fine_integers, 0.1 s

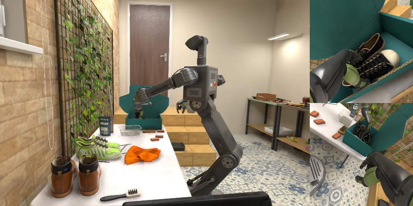R 302 -295 135, -5 8 -100, 82 58 0, 14, tips 15 26 124, 15 68 125, 6 43 74, -10 40 66, -22 39 60. L 558 6 74, 1 0 -100, -52 85 0, 68, tips 15 -6 125, 21 -88 126, 4 -89 125, -13 -88 121, -27 -87 110. Base. Camera -437 1381 467, 52 -84 -13, -85 -53 2
30169,-29484,13548,-14018,-27155,-715,1426,1492,2623,12442,1519,6792,12545,636,4307,7426,-978,3996,6597,-2159,3876,5968,55848,559,7406,-8519,30171,-45,6793,1506,-568,12461,2124,-8778,12578,422,-8944,12535,-1286,-8802,12135,-2664,-8653,10990,0,0,0

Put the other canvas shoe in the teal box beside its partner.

30090,-29463,13597,-14022,-27164,-719,1406,1497,2584,12428,1510,6754,12542,630,4320,7450,-982,3988,6597,-2107,3888,5916,55743,714,12796,-8460,30197,16,7082,1508,-196,12459,2124,-9139,12578,421,-9234,12536,-1284,-9213,12135,-2754,-9330,10774,0,0,0
